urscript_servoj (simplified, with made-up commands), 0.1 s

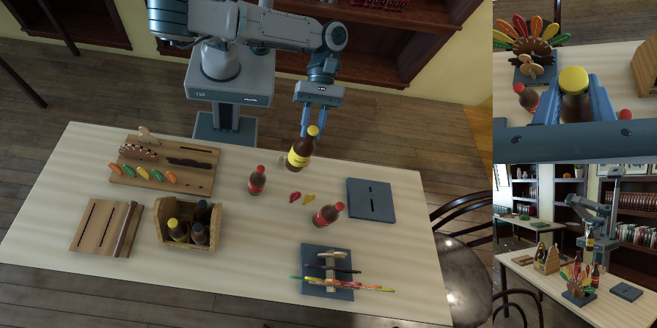R joints 16 53 98 123 74 -96 111, 481 287 386, 82 -4 -58, -4 -100 1, 26. Torso joints 534. Base. Camera 838 116 887, -45 3 -89, -8 99 7
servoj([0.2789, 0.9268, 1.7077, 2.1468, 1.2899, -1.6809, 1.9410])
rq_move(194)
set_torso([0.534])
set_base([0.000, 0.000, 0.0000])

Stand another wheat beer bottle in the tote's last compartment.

servoj([0.4478, 0.8570, 1.7622, 2.2165, 1.3401, -1.6671, 1.9478])
rq_move(254)
set_base([0.000, 0.000, -0.0001])
